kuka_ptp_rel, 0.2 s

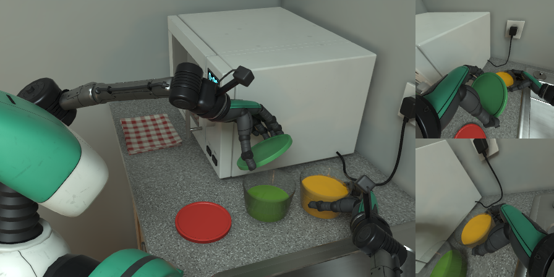R joints 91 101 -75 110 125 -20 39, 580 -385 44, 45 79 -42, 87 -50 1, 92, tips 15 -5 124, 21 103 124, 4 100 125, -12 94 122, -28 96 107. L joints 130 -2 -77 81 73 -73 97, 507 -250 171, 1 -54 -84, -100 4 -4, 96, tips 15 22 117, 21 -109 122, 4 -111 123, -12 -107 121, -28 -103 103. Torso joints 118. Camera -150 -443 603, 77 38 -52, 45 -89 1

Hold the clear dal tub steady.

R: PTP_REL {A1 -0.11, A2 -0.06, A3 -0.01, A4 0.09, A5 -0.26, A6 0.14, A7 0.25}
R: GRIP(77.2)
L: PTP_REL {A1 0.80, A2 -2.95, A3 -6.16, A4 -7.70, A5 3.15, A6 13.20, A7 -2.41}
